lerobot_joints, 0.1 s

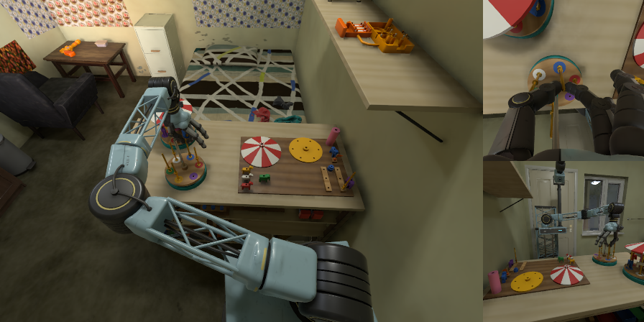R joints -72 84 -90 80 80 91 92, 718 410 180, -1 -8 -100, -18 -98 8, 3, tips 0 -15 176, 30 94 177, 0 12 178, -30 95 176. Torso joints 537. Camera 15 198 901, 61 -5 -79, -8 -100 0
{"j1.pos": -71.6, "j2.pos": 84.3, "j3.pos": -89.8, "j4.pos": 80.1, "j5.pos": 79.8, "j6.pos": 90.5, "j7.pos": 91.6, "grip.pos": 2, "thumb_x.pos": 0.0, "thumb_y.pos": -14.8, "thumb_z.pos": 175.6, "index_x.pos": 30.3, "index_y.pos": 94.0, "index_z.pos": 176.6, "middle_x.pos": 0.0, "middle_y.pos": 11.5, "middle_z.pos": 177.9, "ring_x.pos": -30.3, "ring_y.pos": 94.7, "ring_z.pos": 176.1, "t1.pos": 536.7}

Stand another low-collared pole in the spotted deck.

{"j1.pos": -71.6, "j2.pos": 84.3, "j3.pos": -89.7, "j4.pos": 80.1, "j5.pos": 79.7, "j6.pos": 90.4, "j7.pos": 91.0, "grip.pos": 3, "thumb_x.pos": 0.0, "thumb_y.pos": -15.7, "thumb_z.pos": 175.5, "index_x.pos": 30.3, "index_y.pos": 94.7, "index_z.pos": 176.5, "middle_x.pos": 0.0, "middle_y.pos": 12.4, "middle_z.pos": 177.9, "ring_x.pos": -30.3, "ring_y.pos": 95.4, "ring_z.pos": 176.0, "t1.pos": 536.7}
